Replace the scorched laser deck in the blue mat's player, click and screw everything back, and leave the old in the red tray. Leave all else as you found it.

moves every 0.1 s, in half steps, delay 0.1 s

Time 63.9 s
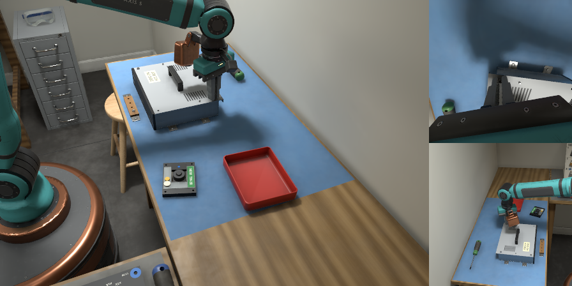C543 R500645453501600500434501425008

R497498500498382501500
R497498500498426501500
hold
hold
hold
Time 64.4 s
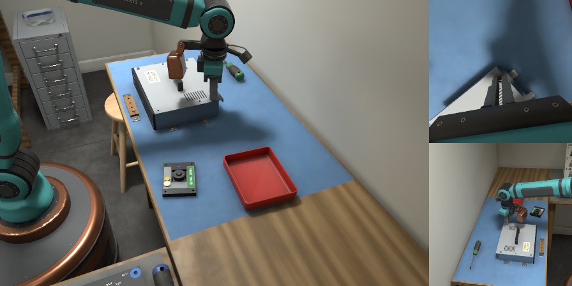C543 R500645453500600500492500400008

hold
R497498500500546500510
R497498500500590500507
R497498500500626500500
R498496501500636500500
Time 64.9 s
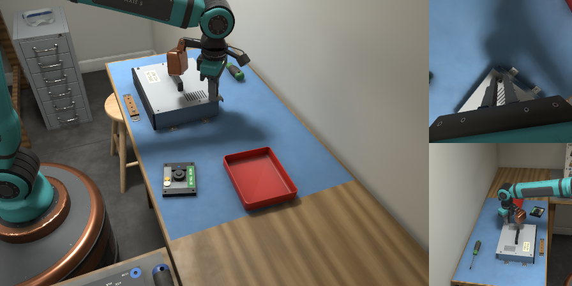C543 R500645453500600500464500407015

R498494501500638500500
R498496501500640500500
R498496501500638500500
R497498500500638500500
R497498500499638498500
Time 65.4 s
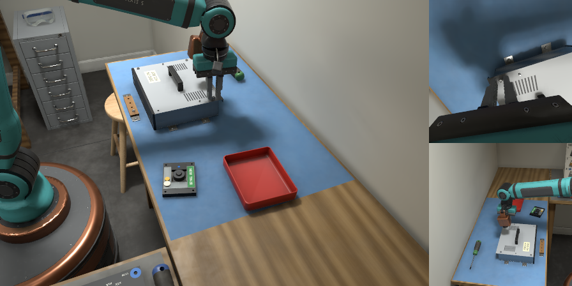C543 R500645453499600500402499481015

R497498500499638498500
R498496501500638497500
R497496502500638497500
R496496501502638499500
R496498501500638500500
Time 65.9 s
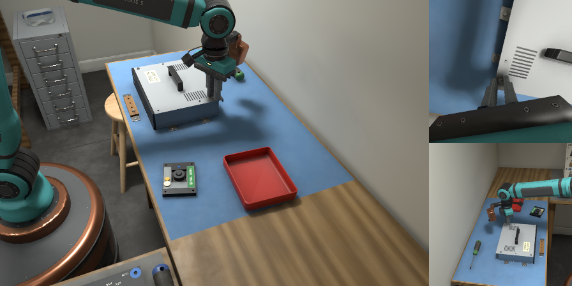C543 R500645453500600500432500573015

R497498500500638500500
R498498501500640500500
R498496501500640500500
R498496501500638500500
R498498501498638501500
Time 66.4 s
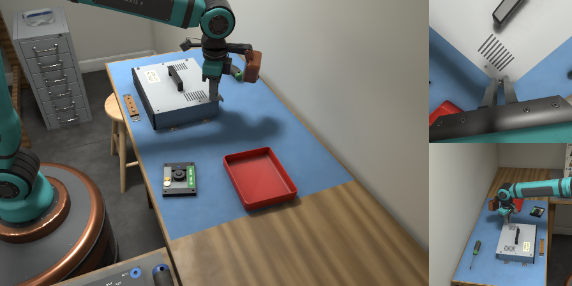C543 R500645453500600501527499596015

R498498501498638501500
R497498500498638501500
R497498500499638498500
R497498500499638498500
R498500501500636500500
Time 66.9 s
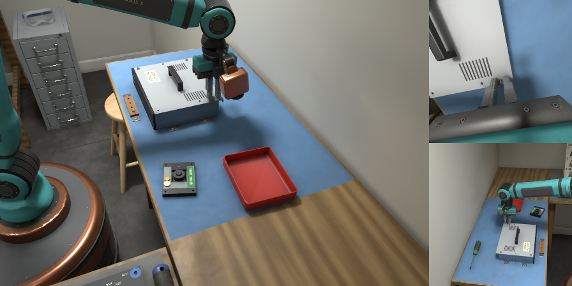C543 R500645453500600500596500528015

R498498501500602500500
R498498501500558500500
hold
hold
hold
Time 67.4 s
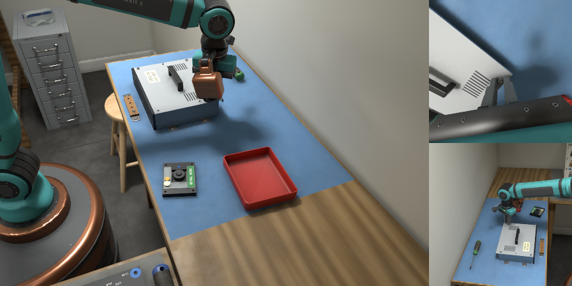C543 R500645453500600500596500473015

R497498500500454500485
R497498500500410500500
R498498501500374500500
R498498501500364500500
R498498501500362500500
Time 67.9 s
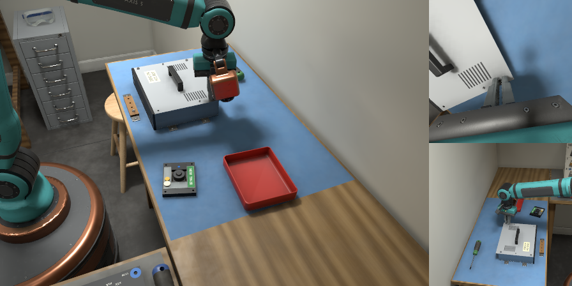C543 R500645453500600500597500523008

R498498501499362498500
R497498500499362498500
R497498500502362499500
R497498500502362499500
R497498500500362500500
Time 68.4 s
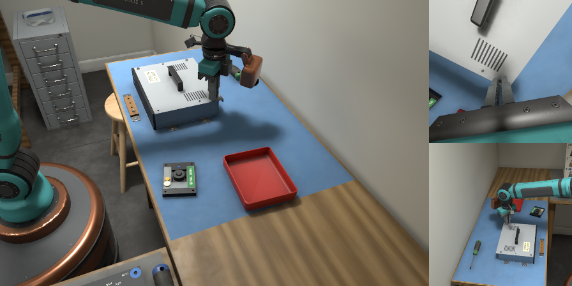C543 R500645453500600500532500595007

R497498500500362500500
R497498500500362500500
R497498500500362500500
R497498500500362500500
R497498500500360500500
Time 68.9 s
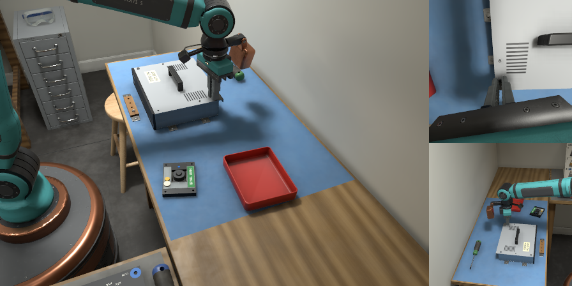C543 R500645453500600500437500578007

R497496500500360500500
R497496500500362500500
R498496501500362500500
R498496501498362501500
R498496501498362501500
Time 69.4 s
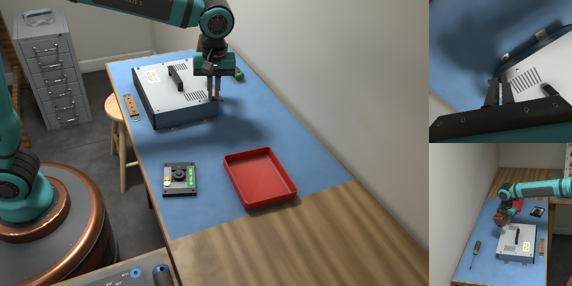C543 R500645453500600500401500487007

R497496500498362501500
R497496500500362500500
R497494500500362500500
R498494501500364500500
R498496501500398500500
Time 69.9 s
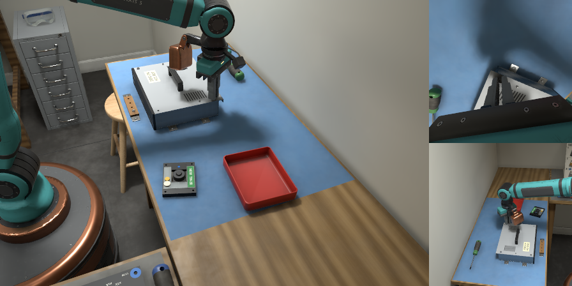C543 R500645453500600500458500409007

R498496501500442500500
hold
hold
hold
R497488500500538500500
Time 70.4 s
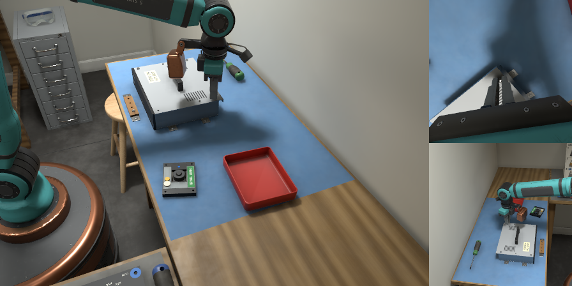C543 R500644453500600500492500400007

R496480501500578500500
R489472498500610500500
R478474496500622500500
R451480491500624500500
R423488486500626500500
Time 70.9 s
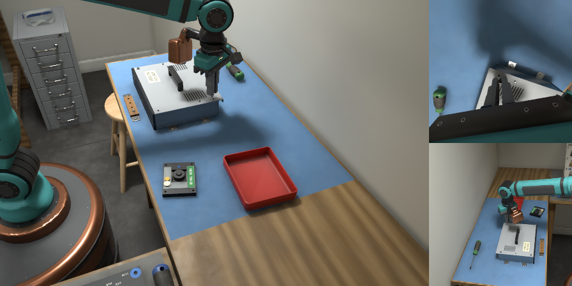C543 R498641453500600500436500423007

R403494481500630500500
R396496481500632500500
R393498485500636500500
R394498493500636500500
R392498504500636500500
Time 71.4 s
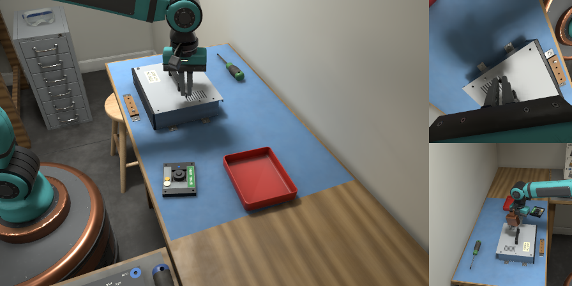C543 R480640450500600500400500499007

R393496513500634500500
R394496520500632500500
R397496525500632500500
R397498527500630500500
R399500528500630500500
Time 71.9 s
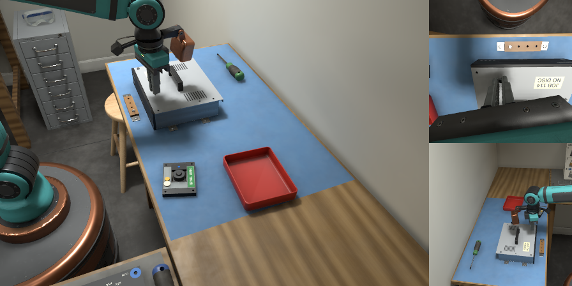C543 R458640452500600500443500582007

R407506525500628500500
R420516523500628500500
R444538515500630500500
R467560509500630500500
R485568503500606500500
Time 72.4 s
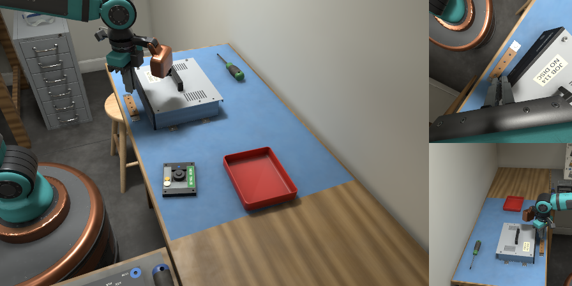C543 R440644457500600500542500591007

R496562501500568500500
R497542500
hold
hold
hold
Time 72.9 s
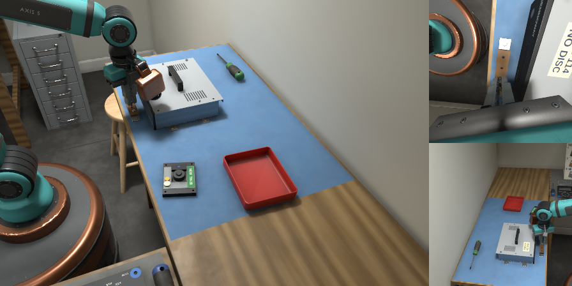C543 R439654458500600500574500567007

hold
R499502498
R499506498
R499508498
R498508501
R498510501
R497510500
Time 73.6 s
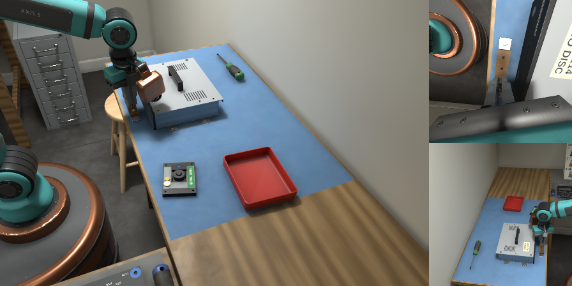C543 R439656458500600500574500567007

R499508498
hold
hold
hold
R497498500500502500510
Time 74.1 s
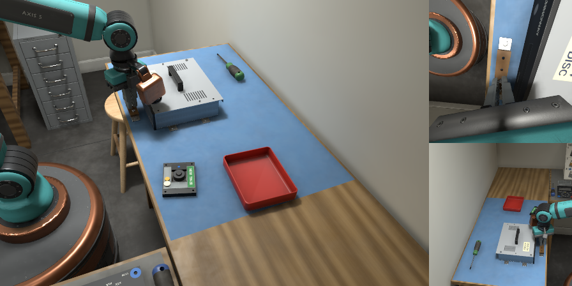C543 R439657458500600500574500567007

R497498500500502500509
hold
R500484500502504499500
R500464500502510499500
R501434504500526500500
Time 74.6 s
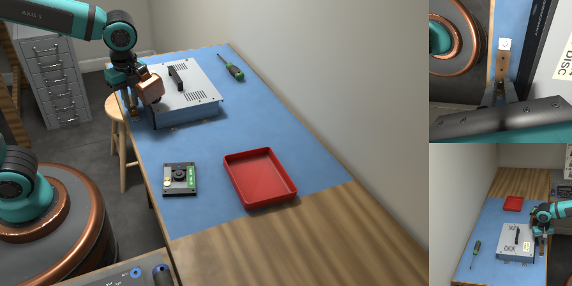C543 R439657458500600500575500567016

R503410510500546500500
R514414537500562500500
R528436566500570500500
R542466600500572500500
R552486620501572502500
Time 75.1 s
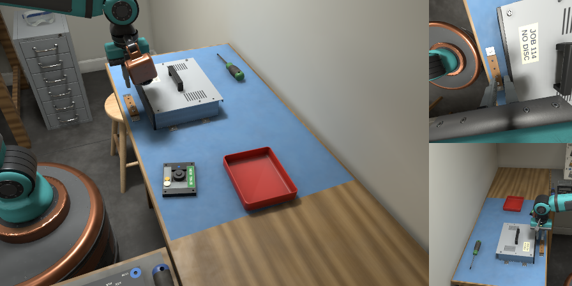C543 R442641465500600500594500534016

R557494631501574502500
R563498632501574502500
R574498627502576499500
R588500616502576499500
R602500601502576499500
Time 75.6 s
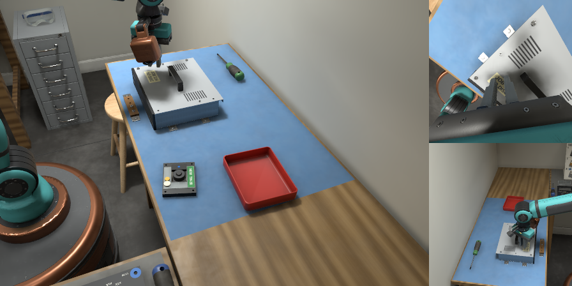C543 R453640489500600499599500486016

R612500587502574499500
R598506568502572499500
R577514548502568499500
R545524529502554499500
R522528514502536499500
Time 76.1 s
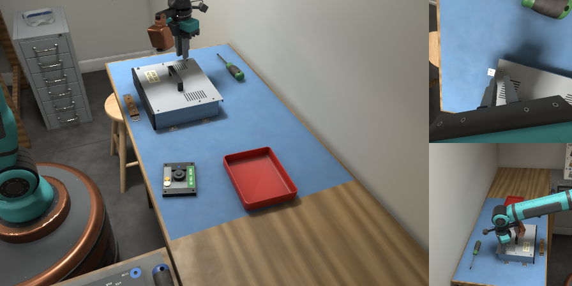C543 R475642507500600500575500433016

R506522505500518500500
hold
R500502500500502500500
R499498498
hold
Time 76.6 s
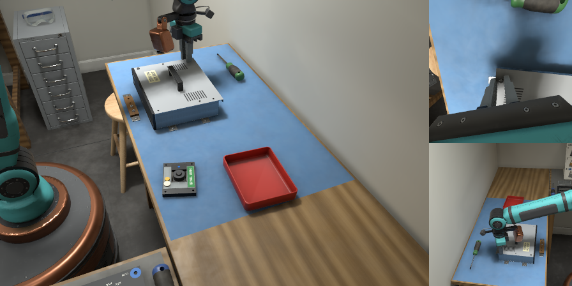C543 R477646509500600500566500425016

hold
hold
R497498500500454500484
R497498500500406500500
R497498500500370500500
R497498500500360500500
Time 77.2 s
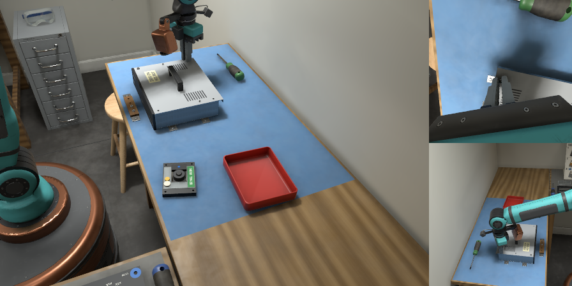C543 R477646508500600500575500433008

R497498500500358500500
R497498500500356500500
R497498500500356500500
R497498500500356500500
R497498500500356500500
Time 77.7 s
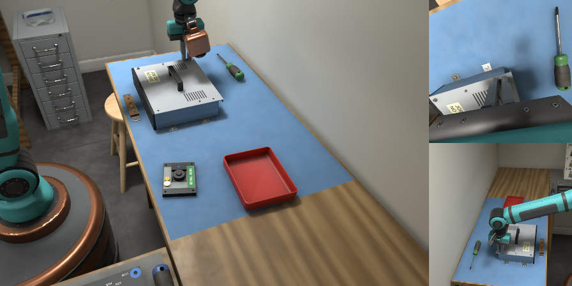C543 R477646508500600500592500539007

R497498500500356500500
R497498500500356500500
R497498500500358500500
R497498500501358502500
R497498500501358502500
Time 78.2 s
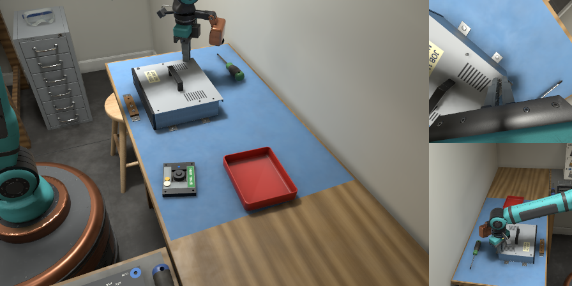C543 R477646508500600499512500599007

R497498500501356502500
R497498500500356500500
R497498500500356500500
R497498500500358500500
R497498500501358502500
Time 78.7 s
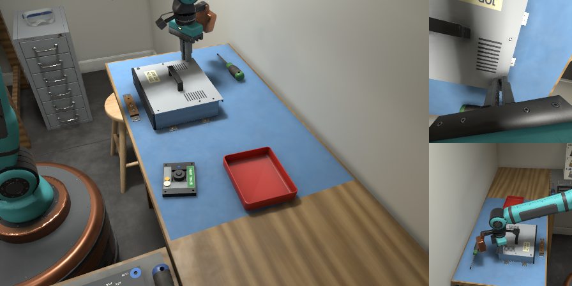C543 R477646508500600500420501560007

R497498500501358502500
R497498500500356503500
R497498500498356501500
R497498500498356501500
R497498500500358500500
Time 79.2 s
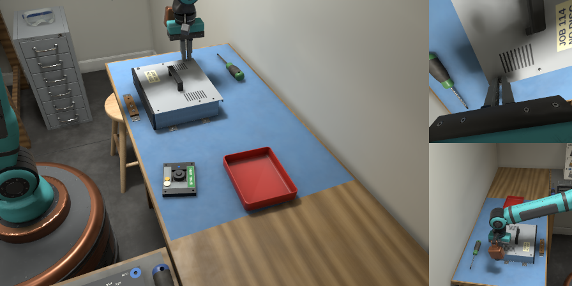C543 R477646508500600500408500461007

R497498500500358500500
R497498500500358500500
R497498500498356501500
R497498500498364501500
R497498500498404501500
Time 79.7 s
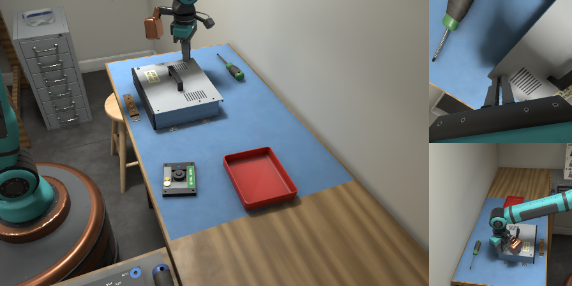C543 R477646508501600500488500401007

R497498500500448500500
hold
R497498500500496500500
hold
hold
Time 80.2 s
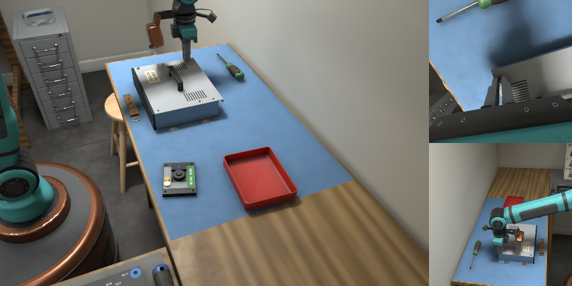C543 R477646508500600500531500405007

R497498500500548500510
R497496500500594500508
R497496500500632500500
R500496500500642500500
R500496500500644500500
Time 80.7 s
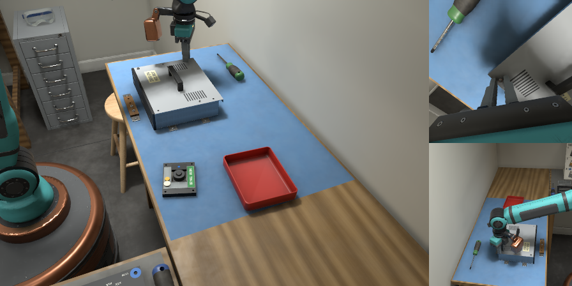C543 R477646509500600500490500401015

R499496498500642500500
R499498498500642500500
R499498498502642499500
R499498498502644499500
R497498500502644499500
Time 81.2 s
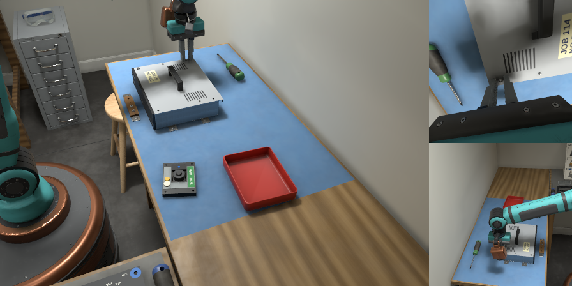C543 R477645509500600499409500459015

R497498500500644500500
R497498500500642500500
R497498500500642500500
R497496500502642499500
R499496498502644499500
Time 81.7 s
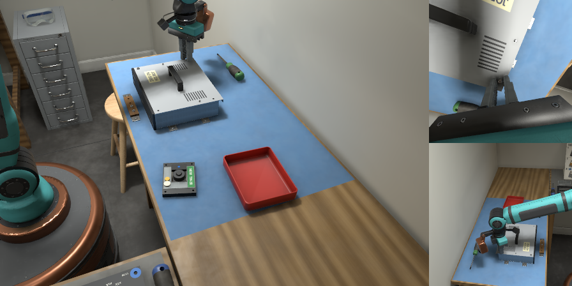C543 R477646509499600500426500567015

R499496498500644500500
R499498498500644500500
R498498501499642498500
R497498500499642498500
R497498500500642500500
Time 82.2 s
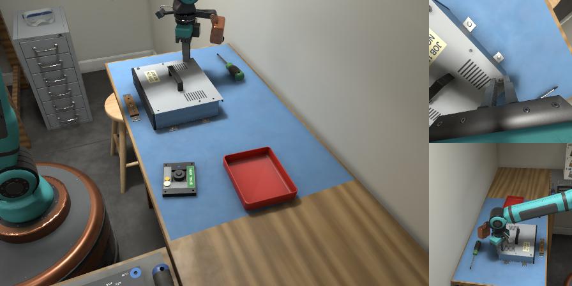C543 R477645509500600500521500598015

R499498498500642500500
R500498500500644500500
R500498500498644501500
R498498501500644500500
R497498500500642500500
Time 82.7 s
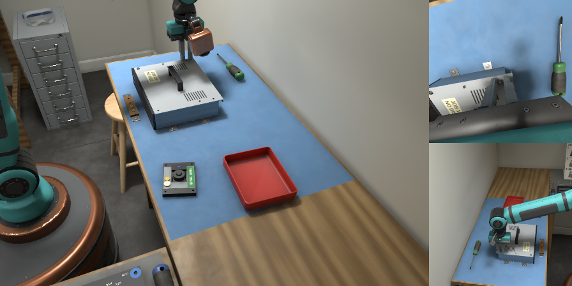C543 R477645509500600500595500531015

R497498500500642500500
R499498498500642500500
R500500500500636500500
R500500500500596500500
R499498498501552502500
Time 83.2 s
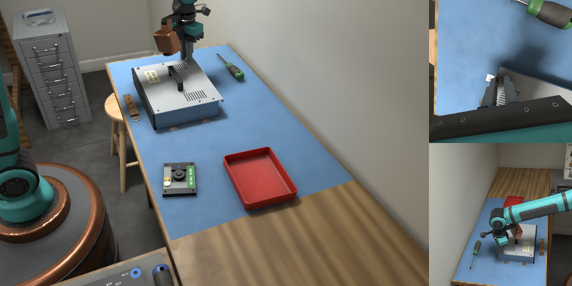C543 R477646509501600500576499435015

R499498498
hold
hold
hold
R497498500500452500485
R497498500499406498500
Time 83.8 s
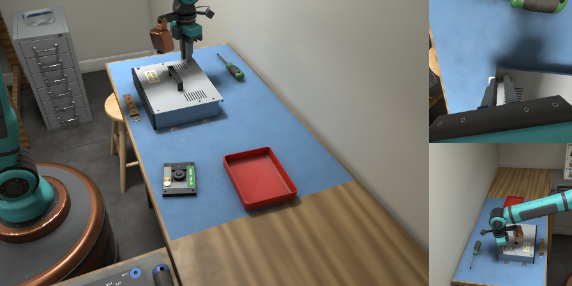C543 R477646509500600500566500425015

R497498500499370498500
R497498500500360500500
R497498500500358500500
R497498500500356500500
R497498500500356500500
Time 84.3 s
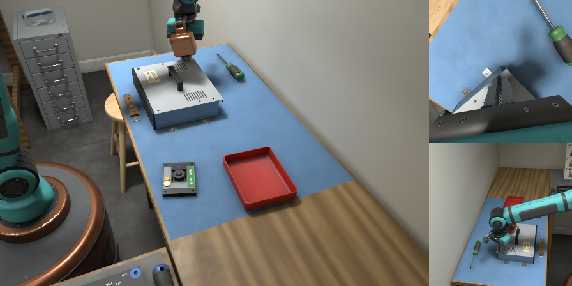C543 R477646509500600500600500498007

R497498500500356500500
R497498500500358500500
R497498500502358499500
R497498500502358499500
R497498500500356500500
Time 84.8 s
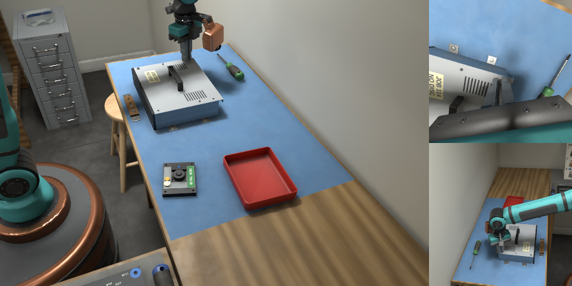C543 R477646509500600500552500586007

R497498500500356500500
R497498500501356502500
R497498500501358502500
R497498500501358502500
R497498500500358500500
